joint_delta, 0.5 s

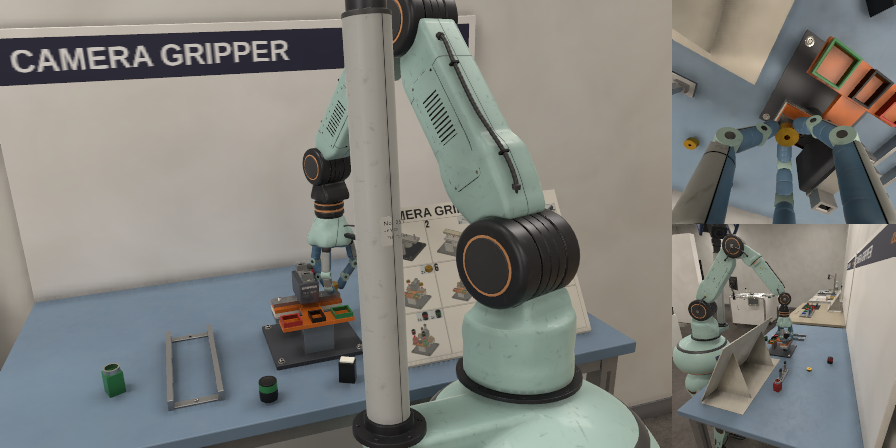R joints -17 24 112 -3 38 -71, 423 134 105, -1 0 -100, 0 100 0, 20, tips 0 -15 146, 18 10 146, -15 9 146. Torso joints 301. Base. Camera -625 420 574, 92 -26 -30, -29 -96 -4

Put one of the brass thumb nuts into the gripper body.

R518490513574480423551t500468500i527517499m474515500 B500500500
